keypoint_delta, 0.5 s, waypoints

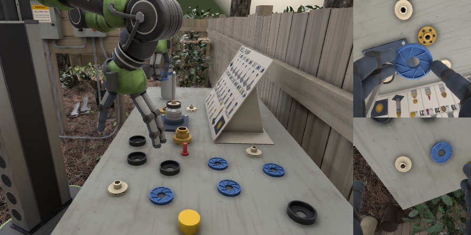R -100 220 468, 0 100 0, 91 0 -42, 126, tips 0 -75 146, 12 74 147, -12 74 147. L -57 199 942, 0 100 -1, 42 1 91, 46, tips 0 34 145, 12 -29 146, -12 -30 146. Base. Camera 365, 0 37 93, 100 -1 0

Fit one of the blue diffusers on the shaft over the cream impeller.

R500500500500501500500500500 L548437423507500475491500521t500495499i500505499m500504499
